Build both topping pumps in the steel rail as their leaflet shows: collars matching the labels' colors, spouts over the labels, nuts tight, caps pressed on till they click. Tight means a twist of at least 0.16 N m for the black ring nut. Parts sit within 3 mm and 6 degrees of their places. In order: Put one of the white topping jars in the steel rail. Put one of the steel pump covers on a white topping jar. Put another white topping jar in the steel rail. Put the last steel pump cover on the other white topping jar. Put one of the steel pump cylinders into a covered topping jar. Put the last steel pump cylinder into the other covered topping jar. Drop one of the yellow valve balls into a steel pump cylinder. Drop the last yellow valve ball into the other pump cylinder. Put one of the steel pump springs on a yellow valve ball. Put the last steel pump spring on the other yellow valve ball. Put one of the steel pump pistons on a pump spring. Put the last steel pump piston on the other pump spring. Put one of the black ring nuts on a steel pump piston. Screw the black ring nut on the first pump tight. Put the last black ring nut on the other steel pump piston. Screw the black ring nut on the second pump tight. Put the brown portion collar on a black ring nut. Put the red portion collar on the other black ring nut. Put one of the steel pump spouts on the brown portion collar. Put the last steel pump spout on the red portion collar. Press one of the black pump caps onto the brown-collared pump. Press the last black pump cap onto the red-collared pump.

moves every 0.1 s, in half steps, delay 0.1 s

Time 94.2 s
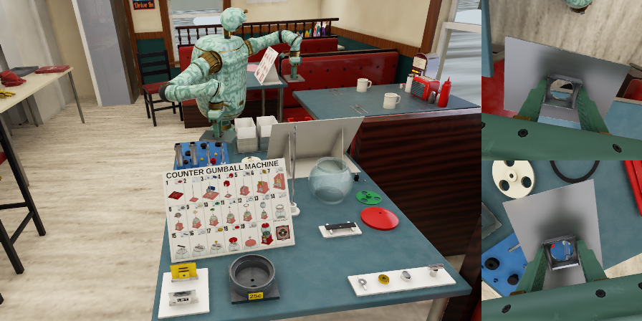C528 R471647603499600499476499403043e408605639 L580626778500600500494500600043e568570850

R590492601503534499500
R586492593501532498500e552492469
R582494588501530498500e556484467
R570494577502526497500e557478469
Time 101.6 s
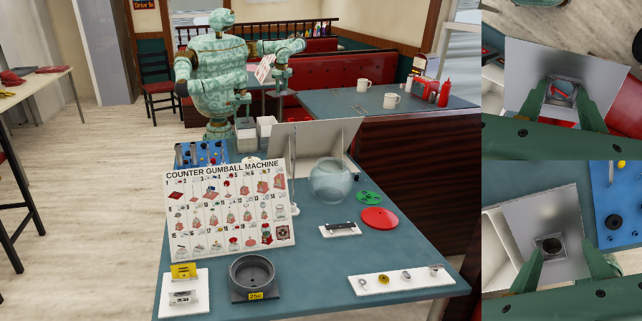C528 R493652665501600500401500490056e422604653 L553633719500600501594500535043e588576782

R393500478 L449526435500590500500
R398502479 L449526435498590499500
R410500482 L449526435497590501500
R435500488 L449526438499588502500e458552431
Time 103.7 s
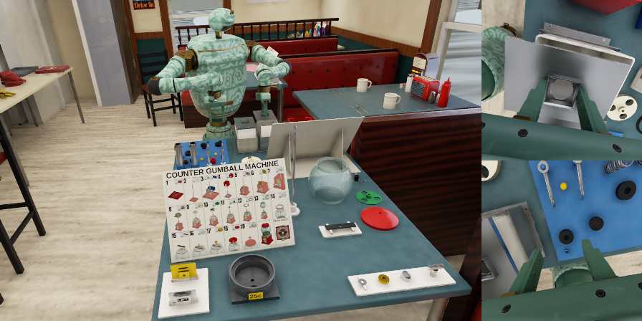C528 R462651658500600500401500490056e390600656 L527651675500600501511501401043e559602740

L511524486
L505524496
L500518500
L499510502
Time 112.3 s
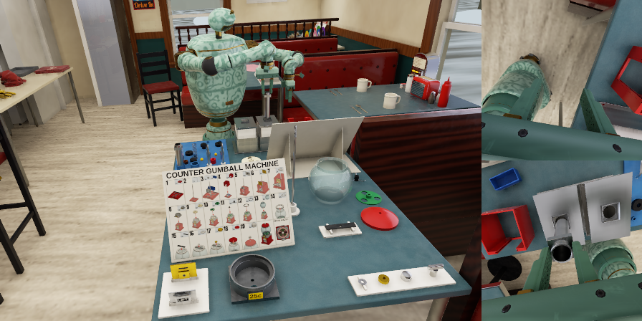C528 R530620670500600500401500488030e460580664 L567651735500600500512500401056e589600804

R500506500
R499508502
R499508502
R500508500
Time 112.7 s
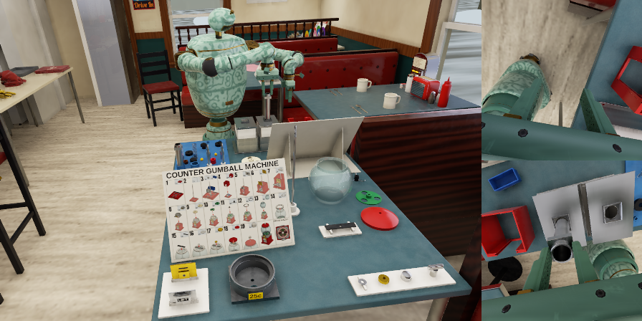C528 R531622669500600500401500489030e460581664 L567651735500600500512500401056e589600804

R500508500
R499508502
R499506502
R497504501
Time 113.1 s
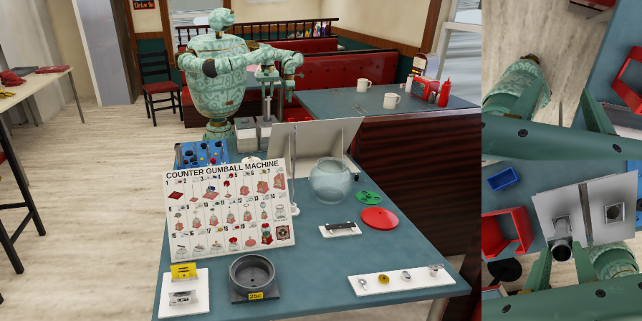C528 R531625669500600500401500489030e460583664 L567651735500600500512500401056e589600804

hold
hold
hold
R500520500
R500544500
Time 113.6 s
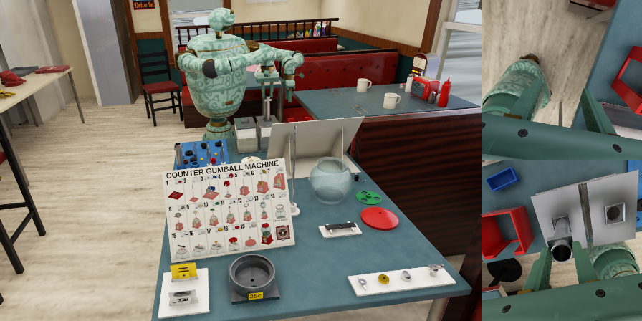C528 R530626669500600500401500489030e460583664 L567651735500600500512500401056e589600804

R499562502
R499568502
R499572502
R498570499
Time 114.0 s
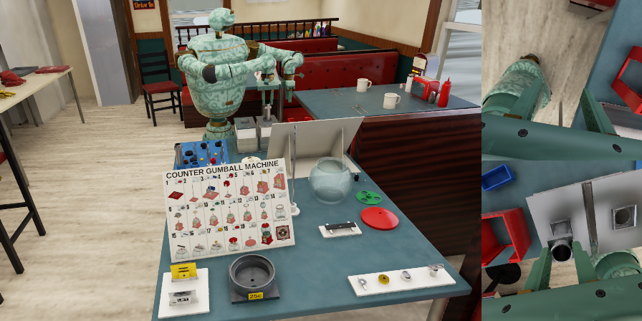C528 R531638669500600500401500489030e459591664 L567651735500600500512500401056e589600804

R498560499e494530501
R499548502e494522501
R499532502e496518502
R499520502e499512502
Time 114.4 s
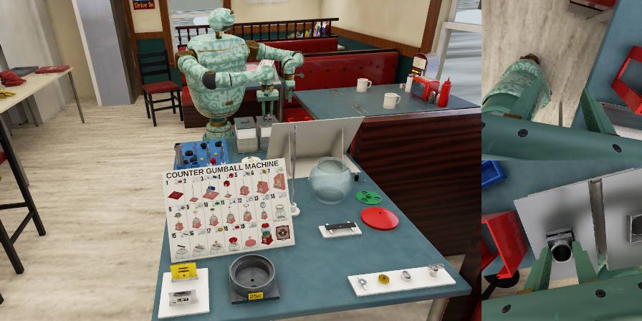C528 R530651669500600500401500489030e459598665 L567651735500600500512500401056e589601804

Re497506501
hold
R499500502
hold
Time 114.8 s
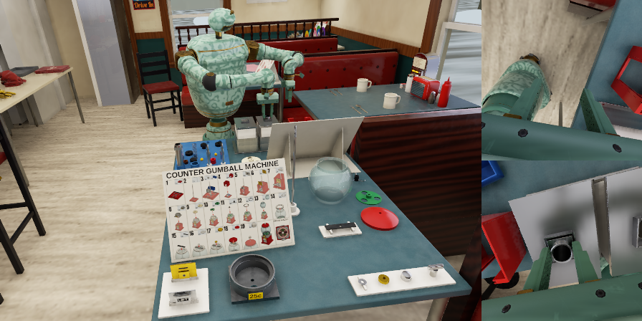C528 R530654669500600500401500489030e459600665 L567651735500600500512500401056e589601804

R499500502500500500514
hold
hold
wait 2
R498486499
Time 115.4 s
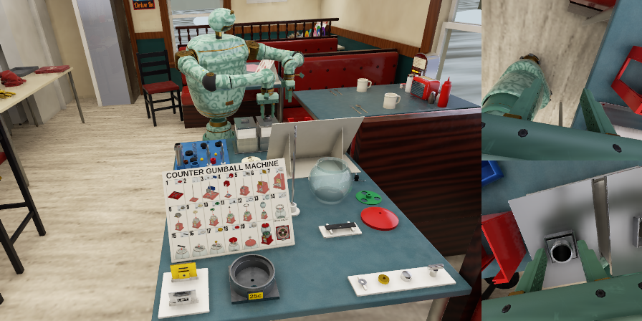C528 R530654669500600500401500489044e459600665 L567651735500600500512500401056e589601804

R495472497
R479468489
R458472476
R430484457
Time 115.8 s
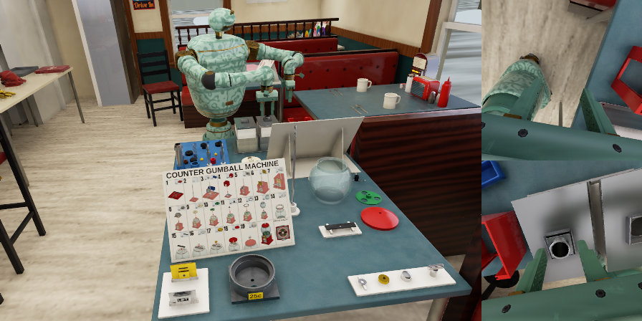C528 R530651669500600500401500489044e457598663 L567651735500600500512500401056e589601804

R408496443
R393504433
R388506430
R386504429
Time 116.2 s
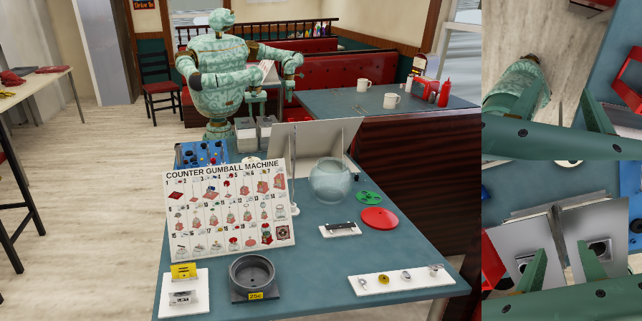C528 R511648658500600499401500489044e440597655 L567651735500600500512500401056e589601804

R385504431
R388504430
R388504430
R386504429
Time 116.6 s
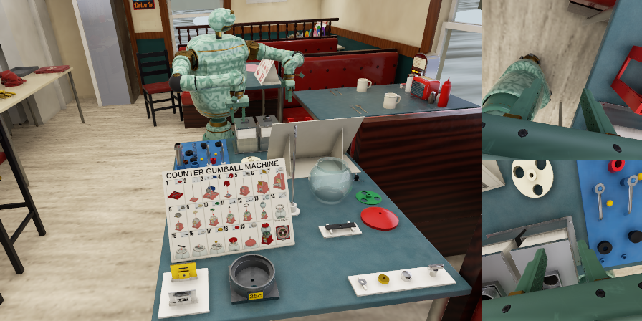C528 R488649643500600500401500489044e416596651 L567651735500600500512500401056e589601804

R385504431
R388504430500500500500
R386504429
R388504430
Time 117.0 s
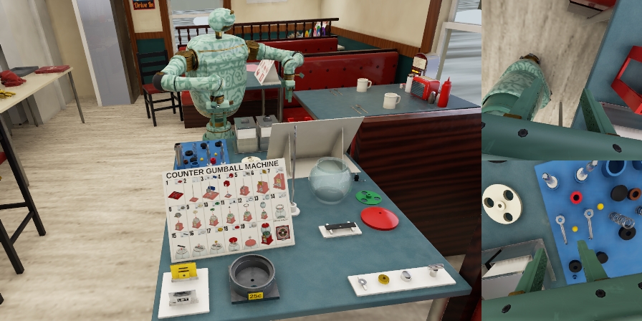C528 R464650628500600500401500489044e396594653 L567651735500600500512500401056e589601804

R388504430
R388504430
R390502431
R396502436
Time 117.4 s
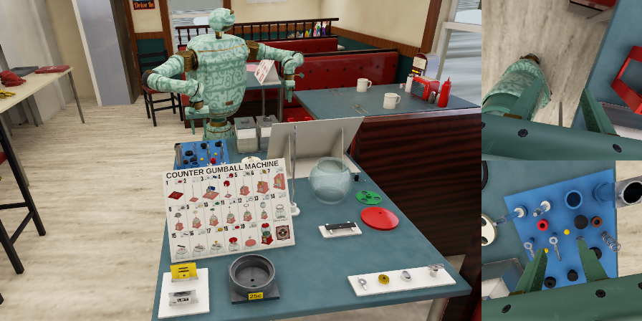C528 R440651614500600500401500489044e383592657 L567651735500600500512500401056e589601804

R405502441
R429502456
R451502469
R476500485
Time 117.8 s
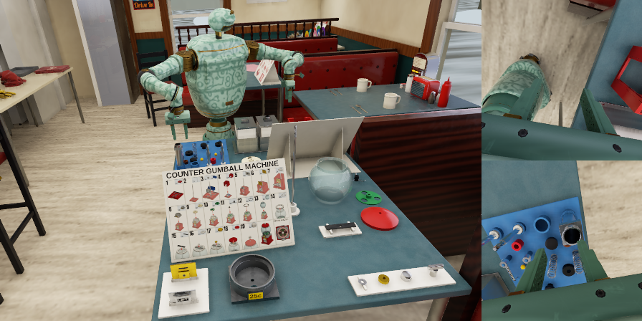C528 R421652602500600501401500489044e378591660 L567651735500600500512500401056e589601804

R492498495
hold
hold
hold
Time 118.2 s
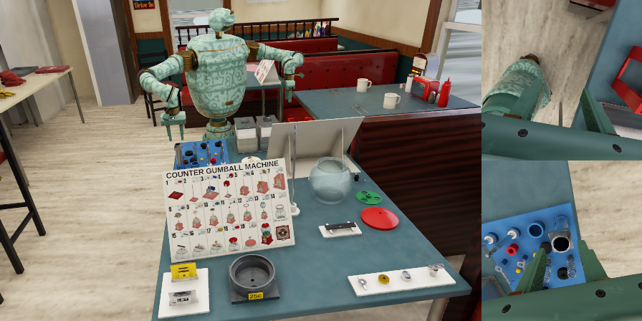C528 R417652600500600500401500489044e378591660 L567651735500600500512500401056e589601804

hold
R501516503
R501534503
R501538503
R499528502
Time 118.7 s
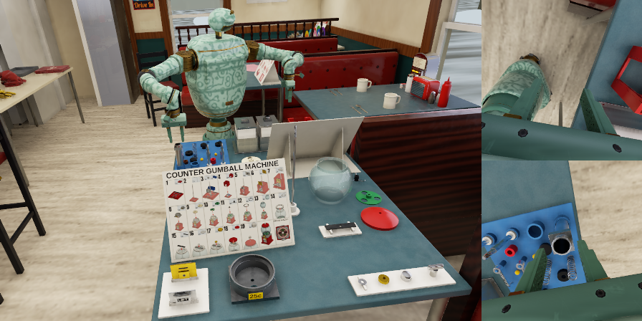C528 R418655600500600500401500489044e378592660 L567651735500600500512500401056e589601804

R499514502
hold
R500500500
R500500500500498500460
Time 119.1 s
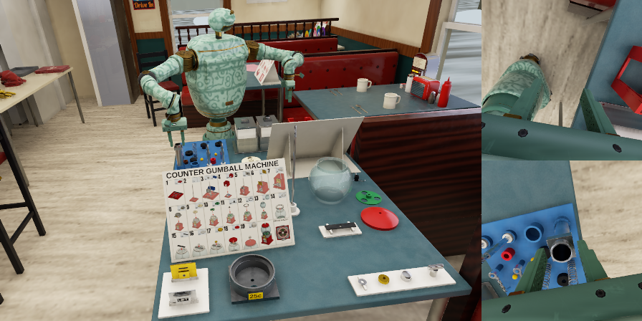C528 R418659600500600500401500489044e379593660 L567651735500600500512500401056e589601804

R499500502500498500460
R499500502500500500470
hold
hold
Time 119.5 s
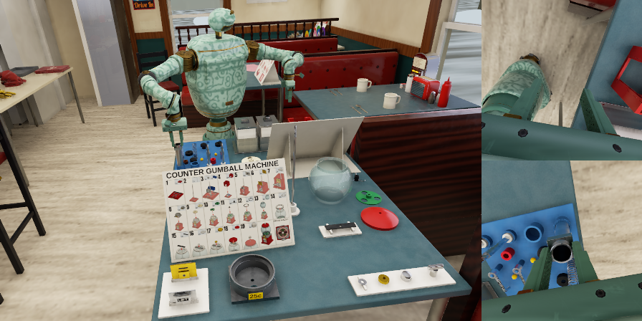C528 R418659600500600500401500488030e378593660 L567651735500600500512500401056e589601804

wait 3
R499478502
R499456502
R500442500
R502444501
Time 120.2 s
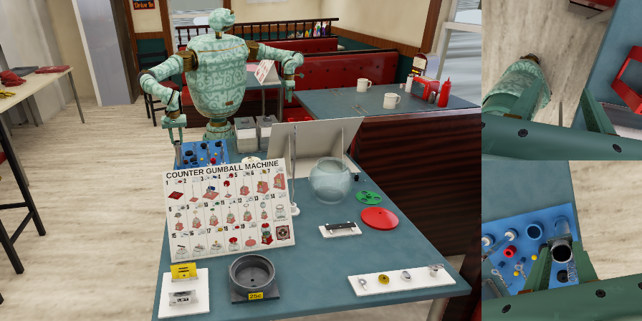C528 R417656600500600500401500488030e378592660 L567651735500600500512500401056e589601804

R505450503
R511454509
R527458524
R548460544
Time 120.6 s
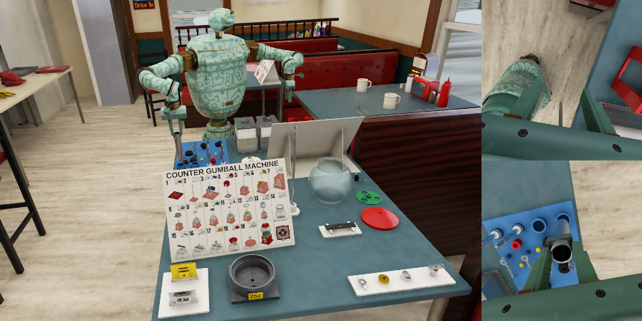C528 R419644601500600500401500488030e377589660 L567651735500600500512500401056e589601804

R572462562
R585462572
R592462579
R594462580
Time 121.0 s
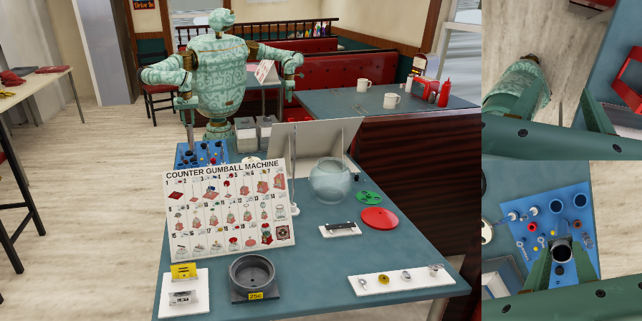C528 R432638612500600500401500488030e378587659 L567651735500600500512500401056e589601804

R593464581
R594462580
R594462580
R592462579
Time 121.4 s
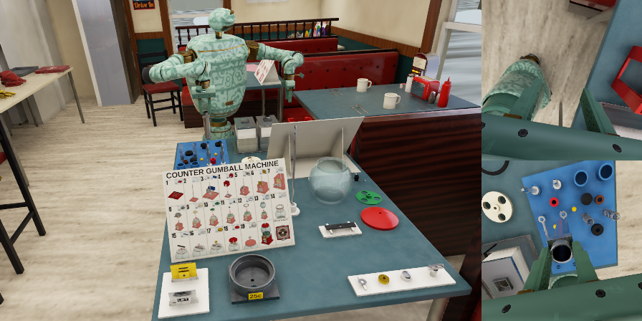C528 R454630630500600500401500489030e386586656 L567651735500600500512500401056e589601804

R594462580
R592462579
R592464579
R591464578
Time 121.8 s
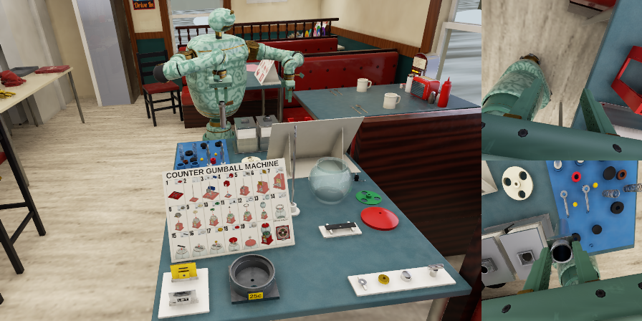C528 R474622646500600500401500489030e401584651 L567651735500600500512500401056e589601804

R590464575
R587466573500500500500
R572478562
R553492547
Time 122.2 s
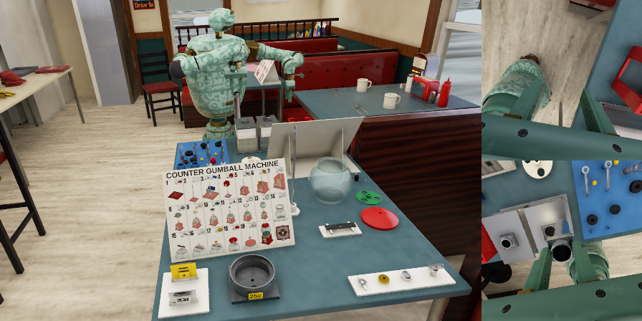C528 R492616661500600500401500489030e421580650 L567651735500600500512500401056e589601804

R532512527
R515526514
R504520505
hold
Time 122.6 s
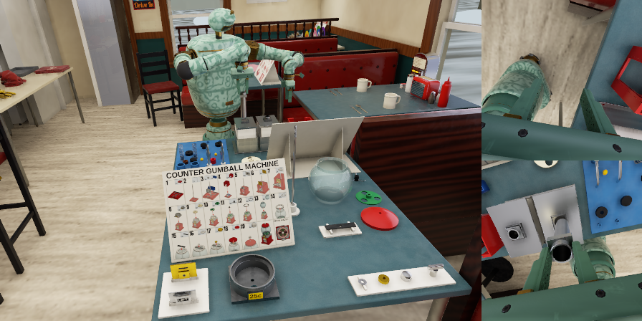C528 R498618666500600500401500489030e430581652 L567651735500600500512500401056e589601804

R499498502 L499498502
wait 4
R500498500
hold
hold
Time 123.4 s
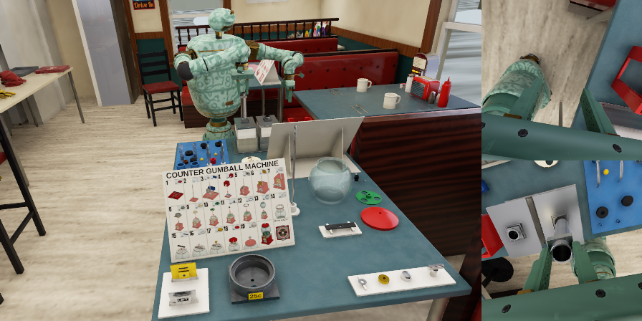C528 R499619666500600500401500489030e430582652 L567651735500600500512500401056e589601804

hold
R499500502
R502504501
R503506499500502500500
R504506500
R502506501
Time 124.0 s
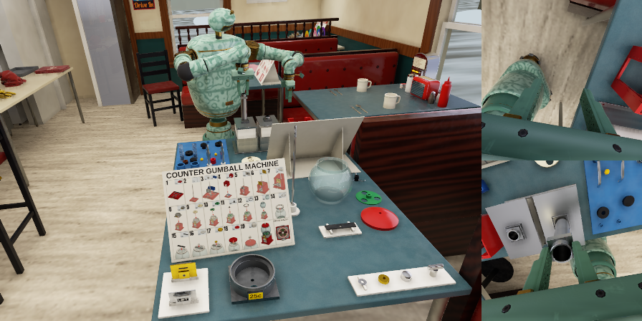C528 R499620666500600500401500489030e431583652 L567651735500600500512500401056e589601804

R501506503
R499508502
R500508500
R500508500
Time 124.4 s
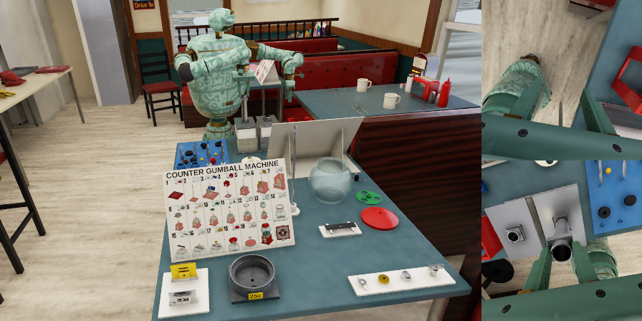C528 R499622666500600500401500489030e431584652 L567651735500600500512500401056e589601804

R500508500
R499508502
R497506501
R497504501
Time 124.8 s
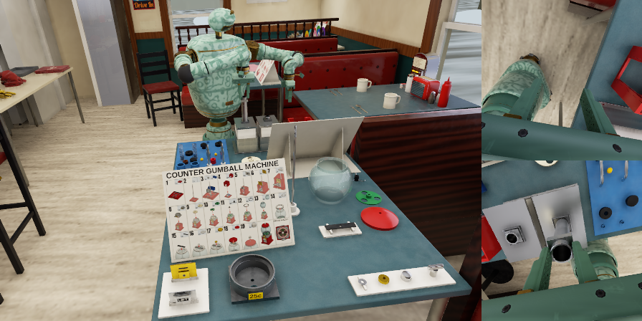C528 R500625666500600500401500489030e431585652 L567651735500600500512500401056e589601804

R499502502
hold
hold
hold
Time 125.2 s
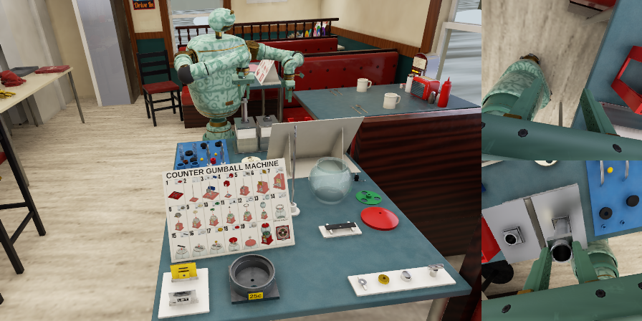C528 R499626666500600500401500489030e431586652 L567651735500600500512500401056e589601804

R499520502
R500542500
R498562499
R498568499
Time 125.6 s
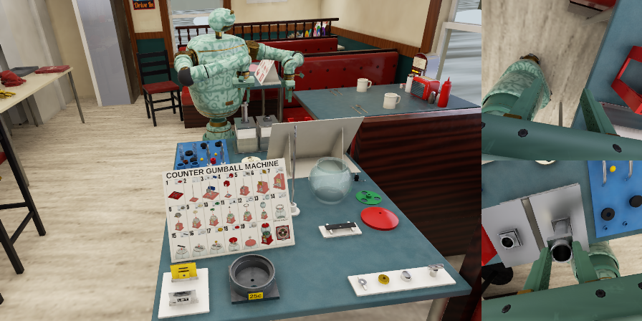C528 R500632666500600500401500489030e431589652 L567651735500600500512500401056e589601804

R499574502
R499570502
R499560502
R499548502e496538507
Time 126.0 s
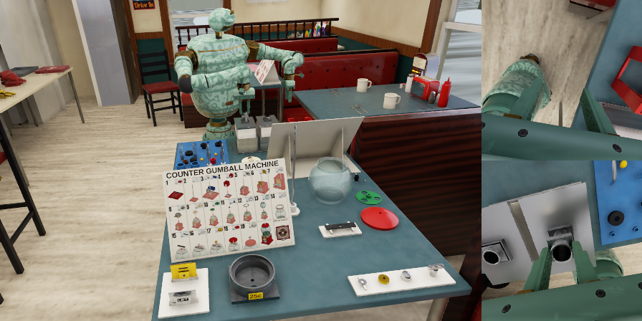C528 R499647666500600500401500489030e429598652 L567651735500600500512500401056e589601804

R500532500e497530508
R500520500e497518505
R499508502e499504502
R499502502500502500500
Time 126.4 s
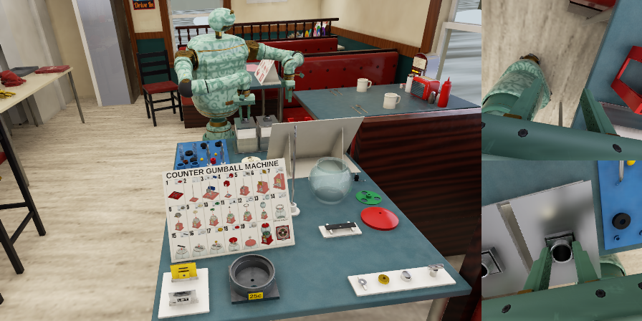C528 R499654666500600500401500489030e429604654 L567651735500600500512500401056e589600804

hold
hold
R500500500
R500504500
R500498500
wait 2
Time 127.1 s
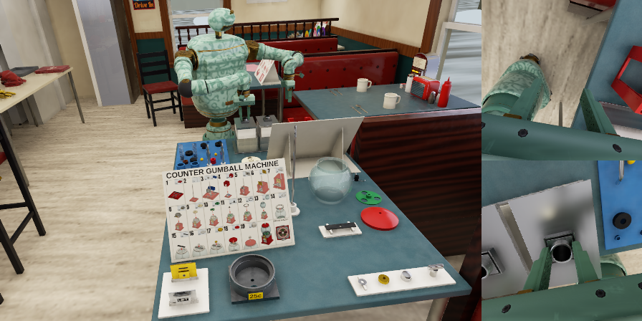C528 R499654666500600500401500490030e429604654 L567651735500600500512500401056e589601804

R499498502
hold
hold
R499500502500500500514
hold
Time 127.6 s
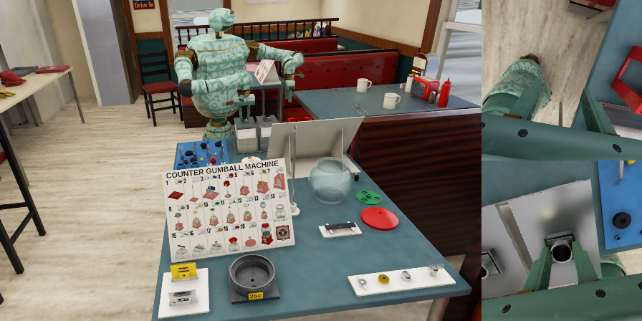C528 R499654666500600500400500490030e429604654 L567651735500600500512500401056e589601804

hold
hold
R500498500
R498488499
R496474500500500500488
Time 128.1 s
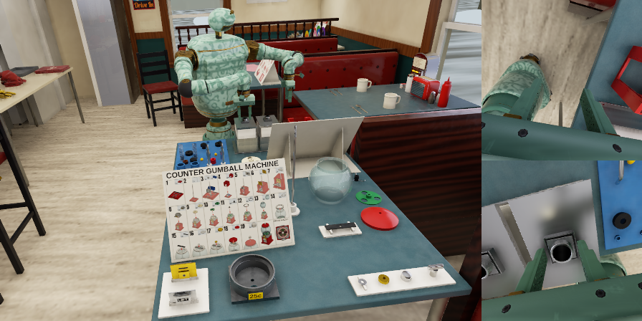C528 R499654666500600500401500490044e429604654 L567651735500600500512500401056e589601804

R489470495500494500500
R480472487500486500500
R461482471500468500500
R444494461500446500500
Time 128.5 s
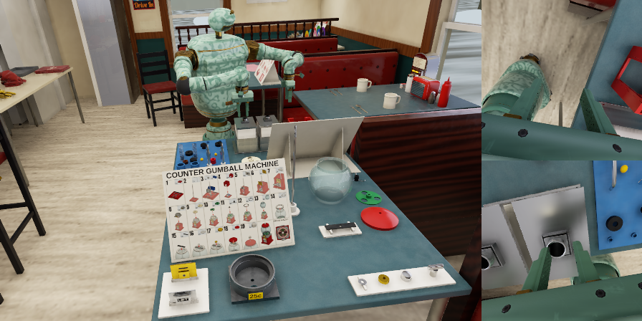C528 R496648664500600500401500483032e427601653 L567651735500600500512500401056e589601804

R427504447500426500500
R413508439500414500500
R413514439500408500500
R421522446500408500500
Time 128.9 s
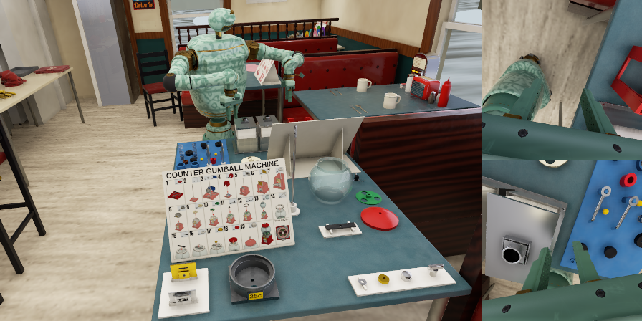C528 R481649653500600500424500434032e411596651 L567651735500600500512500401056e589601804

R433530453500408500500
R442536457498412499500
R445558459498438499500
R444584461500470500500
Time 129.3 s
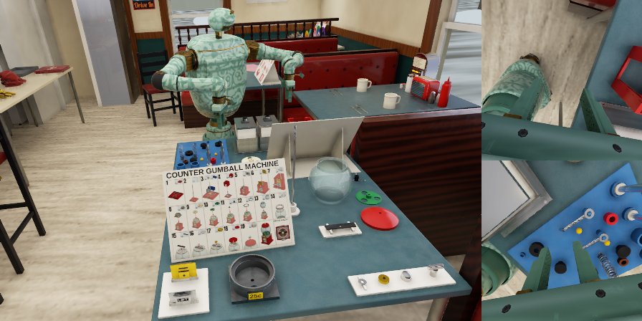C528 R467656643501600500478500402032e397593653 L567651735500600500512500401056e589601804

R454602469
R470602479
R487586490
R495562497
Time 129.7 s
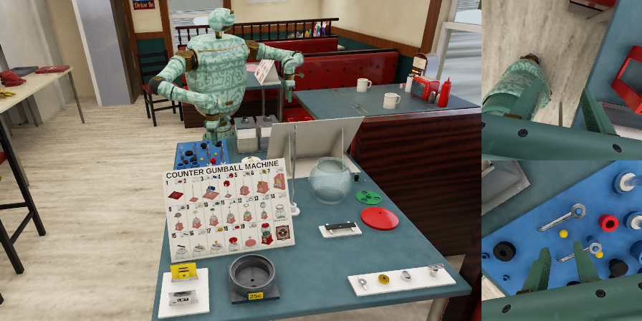C528 R459675637500600501486501401032e392600655 L567651735500600500512500401056e589601804

R500532500498500499500
R500512500
hold
hold
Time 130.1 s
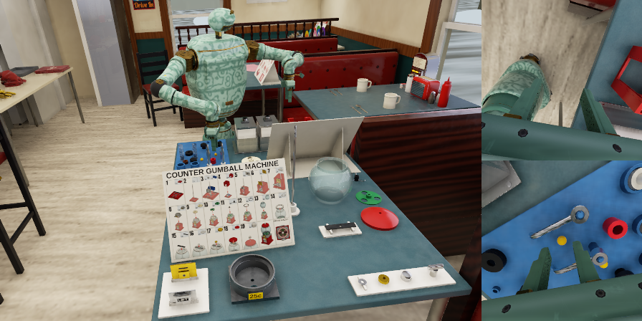C528 R458683637500600500486500401032e393604656 L567651735500600500512500401056e589601804

hold
hold
hold
R502498501
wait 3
R500520500
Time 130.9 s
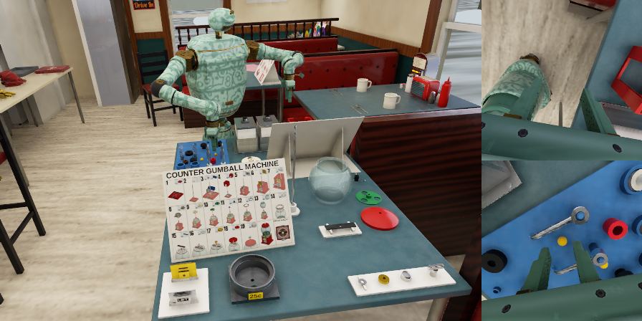C528 R458683637500600500486500401032e393604656 L567651735500600500512500401056e589601804

R500540500
R500544500
R500536500
R500520500
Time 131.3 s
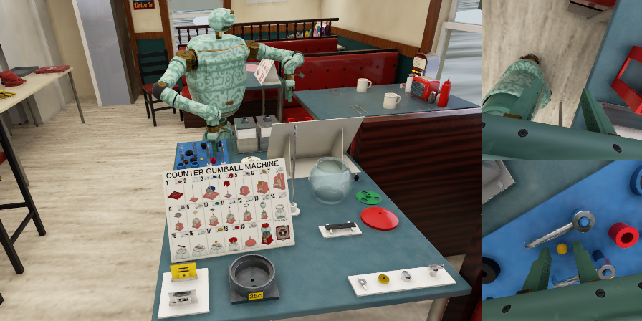C528 R458690637500600500486500401032e395607656 L567651735500600500512500401056e589601804

hold
hold
R499498502500500500468
hold
